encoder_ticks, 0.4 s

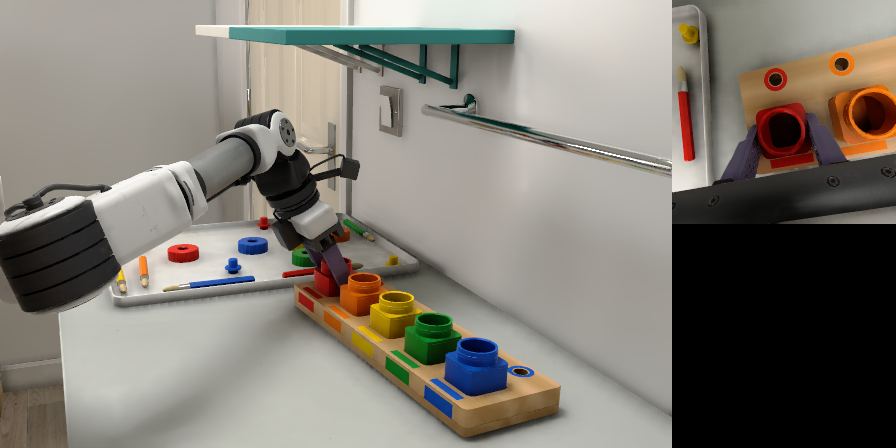R joints 75 102 -74 121 -89 77 43, 725 -77 55, 45 5 -89, 11 -99 0, 49. Torso joints 532. Base. Camera 355 -1025 402, 35 90 -26, 93 -36 1
2906,3213,1205,3419,1030,2921,2535,49,532,0,0,2048

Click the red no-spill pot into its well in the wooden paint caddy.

2908,3211,1203,3421,1028,2920,2535,61,532,0,0,2048
